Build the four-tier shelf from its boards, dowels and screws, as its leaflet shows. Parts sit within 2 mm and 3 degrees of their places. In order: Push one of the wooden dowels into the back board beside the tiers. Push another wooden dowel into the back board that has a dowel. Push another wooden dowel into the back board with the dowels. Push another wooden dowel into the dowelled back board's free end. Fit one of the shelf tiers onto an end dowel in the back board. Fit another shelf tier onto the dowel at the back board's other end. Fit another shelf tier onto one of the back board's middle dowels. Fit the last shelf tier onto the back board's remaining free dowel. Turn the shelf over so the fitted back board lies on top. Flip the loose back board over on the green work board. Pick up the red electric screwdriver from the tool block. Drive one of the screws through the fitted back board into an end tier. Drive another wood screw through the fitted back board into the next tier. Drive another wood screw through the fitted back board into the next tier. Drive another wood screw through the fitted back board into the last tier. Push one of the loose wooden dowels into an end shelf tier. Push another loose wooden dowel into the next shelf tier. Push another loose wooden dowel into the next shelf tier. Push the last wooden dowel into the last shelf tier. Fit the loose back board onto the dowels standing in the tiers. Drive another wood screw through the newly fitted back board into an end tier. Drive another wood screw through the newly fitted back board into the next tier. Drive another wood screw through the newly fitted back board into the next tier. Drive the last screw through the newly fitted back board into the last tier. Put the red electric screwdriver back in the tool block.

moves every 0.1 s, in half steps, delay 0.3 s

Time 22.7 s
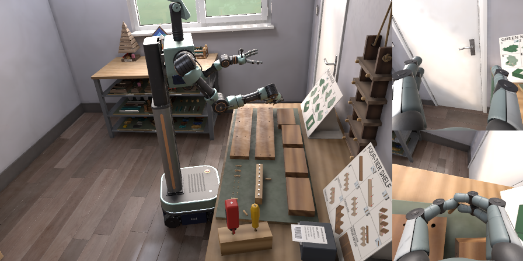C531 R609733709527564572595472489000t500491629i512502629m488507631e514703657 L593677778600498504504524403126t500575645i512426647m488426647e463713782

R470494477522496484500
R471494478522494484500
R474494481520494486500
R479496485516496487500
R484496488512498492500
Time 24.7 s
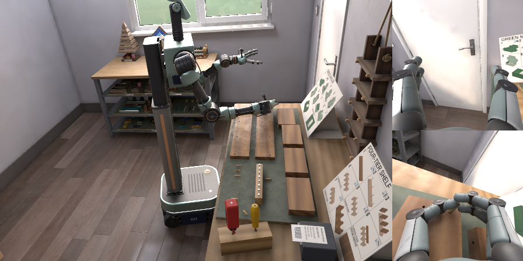C531 R600735703532537587589456486000t500491629i512502629m488507631e501710646 L593677778600498504504524403126t500575645i512426647m488426647e463713782

hold
hold
hold
R498498499t500503499m500495497
Rt500501500m500498499
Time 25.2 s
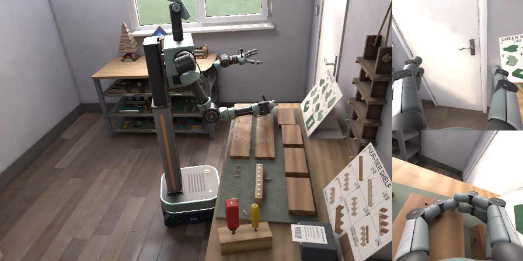C531 R599735702532537587589456486000t500491630i512502629m488507631e501710645 L593677778600498504504524403126t500575645i512426647m488426647e463713782

Rt500499500i500501500m500501500
Rt500498500i500502500m500502500
Rt500496500i500504500m500503500
Rt500495500i500505500m500505500
Rt500494500i500510501m500506500
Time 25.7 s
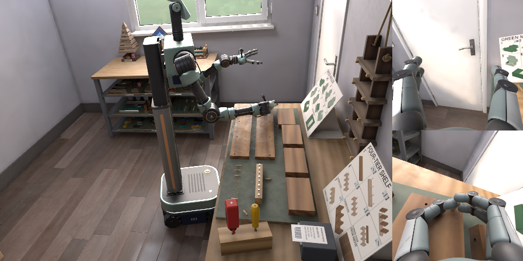C531 R599735702532537587589456486000t500490630i512503629m488508631e501710645 L593677778600498504504524403126t500575645i512426647m488426647e463713782

Rt500497499
Ri500506501
Ri500503501
hold
R497496500
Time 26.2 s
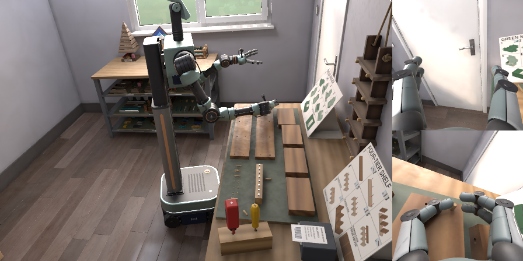C531 R599735702532537587589456486012t500484629i512513630m488514631e501710645 L593677778600498504504524403126t500575645i512426647m488426647e463713782

R497494500
R496490499
R496486499
R497484500
R497482500499498502500
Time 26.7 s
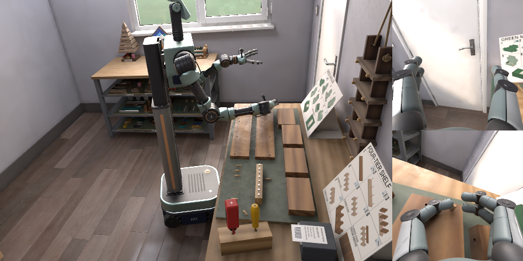C531 R599734702532537587589456486013t500484629i512514630m488515631e500711645 L593677778600498504504524403126t500575645i512426647m488426647e463713782

R503484500492498506500
R510490498484498513500
R514494502479498519500
R516496500475498520500
R514496499475498520500
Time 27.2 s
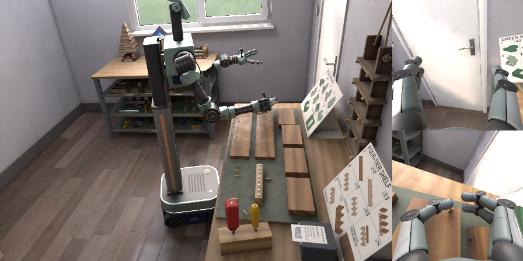C531 R599731702530543585591460489013t500484629i512514630m488515631e503709646 L593677778600498504504524403126t500575645i512426647m488426647e463713782

R514494499475498520500
R514494499475498520500
R511496499477498517500
R508502499484498513500
R504510498489500506500
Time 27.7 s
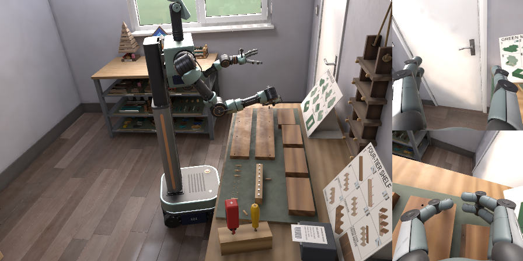C531 R603731702518566573597476498013t500484629i512514630m488515631e514703651 L593677778600498504504524403126t500575645i512426647m488426647e463713782

R500514497
R498514499
R498514499
R498512499
R498514496
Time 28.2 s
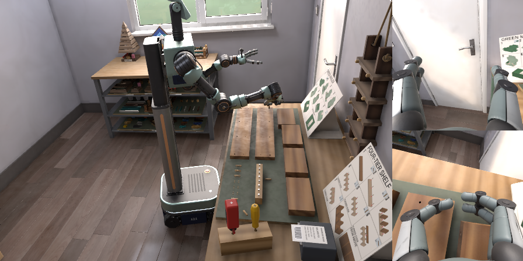C531 R605734701513572568598482500013t500484629i512514630m488515631e518700654 L593677778600498504504524403126t500575645i512426647m488426647e463713782

R500518494t500500501
R500524494
R501530493
R501536493t500498503
R501540490t500497504
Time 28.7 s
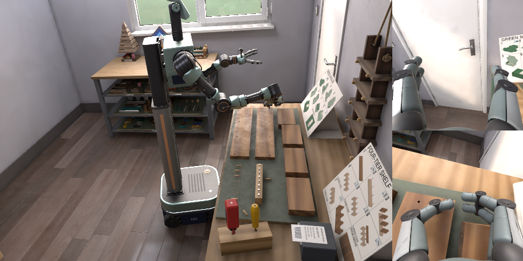C531 R605735702513572568598482500011t500486627i512514630m488515631e519700653 L592677778600498504504524403126t500575645i512426647m488426647e463713782

R501542490
R501546490t500496505
hold
Rt500495506
Rt500494507
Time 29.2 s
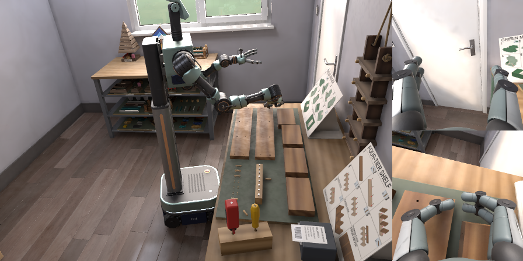C531 R605736701513572568598482500011t500486627i512514630m488515631e519700653 L592677779600498504505524403126t500575645i512426647m488426647e463713782

Rt500495506
R496516507
R495500509t500495506
R492480512
R481458516t500494505
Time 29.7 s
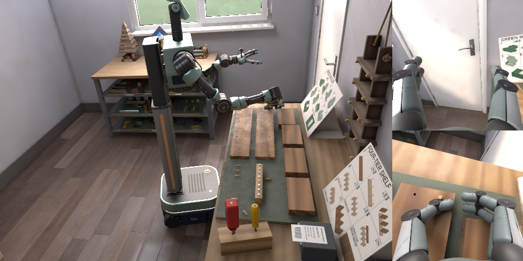C531 R605739699513573567598482500012t500486628i512514630m488515631e519700652 L592677778600498504504524403126t500575645i512426647m488426647e463713782

R467442514
R462452507t500499500
R467466501t500503496
R481484497t500504496
Rt500503497
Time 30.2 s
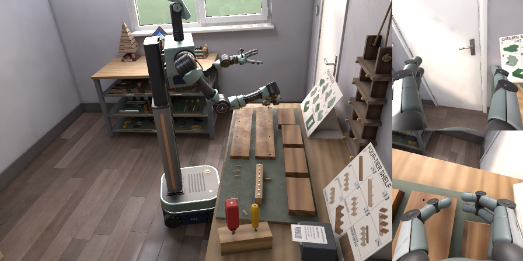C531 R600730702514573567598481500017t500480634i512514631m488515631e514703654 L592677779600498504504524403126t500575645i512426647m488426647e463713782

hold
Rt500501499
hold
hold
hold
